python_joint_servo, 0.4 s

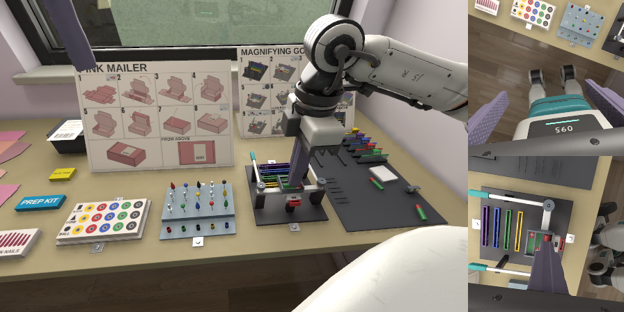R joints 88 77 -67 129 -77 107 -8, 324 -321 94, 0 -1 -100, -88 47 -1, 0. L joints 156 11 -104 75 -27 107 -114, 304 27 386, 0 0 -100, 0 -100 0, 128. Torso joints 219. Base. Head -33 40. Camera 141 -47 413, 64 -42 -64, -55 -84 0
right.servo_j([1.532, 1.343, -1.169, 2.252, -1.351, 1.861, -0.147])
right.gripper.move(0.000)
left.servo_j([2.722, 0.188, -1.818, 1.307, -0.476, 1.872, -1.993])
left.gripper.move(0.128)
torso.move(0.219)
base.move(0.000, 0.000, 0.000)
head.move(-0.580, 0.700)

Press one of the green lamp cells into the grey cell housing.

right.servo_j([1.513, 1.351, -1.179, 2.260, -1.371, 1.840, -0.153])
left.servo_j([2.721, 0.187, -1.818, 1.306, -0.476, 1.872, -1.993])
head.move(-0.579, 0.698)
